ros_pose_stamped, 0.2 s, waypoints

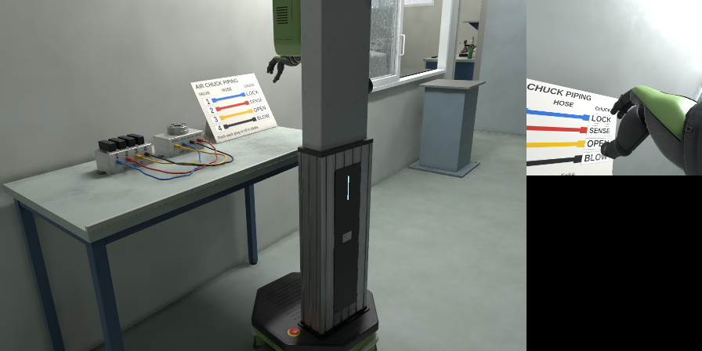R 478 -219 1136, 56 14 -82, 81 -32 50, 57, tips 15 11 124, 24 83 125, 6 83 125, -10 40 66. Base. Camera -1088 1082 1343, 75 -58 -32, -62 -78 -4
pose: {position: {x: 0.4780, y: -0.2186, z: 1.1357}, orientation: {x: 0.762, y: 0.573, z: 0.279, w: 0.117}}
gripper: {position: 0.0568}
thumb: {thumb_x: 0.0151, thumb_y: 0.0109, thumb_z: 0.1243}
index: {index_x: 0.0237, index_y: 0.0825, index_z: 0.1253}
middle: {middle_x: 0.0059, middle_y: 0.0830, middle_z: 0.1251}
ring: {ring_x: -0.0099, ring_y: 0.0403, ring_z: 0.0656}
base: {forward: 0.0000, left: 0.0000, turn_left: 0.000}

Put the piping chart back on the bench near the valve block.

pose: {position: {x: 0.5380, y: -0.1867, z: 1.1494}, orientation: {x: 0.783, y: 0.578, z: 0.217, w: 0.075}}
gripper: {position: 0.0571}
thumb: {thumb_x: 0.0153, thumb_y: 0.0104, thumb_z: 0.1243}
index: {index_x: 0.0237, index_y: 0.0827, index_z: 0.1253}
ring: {ring_x: -0.0099, ring_y: 0.0408, ring_z: 0.0647}
base: {forward: 0.0002, left: 0.0000, turn_left: -0.001}
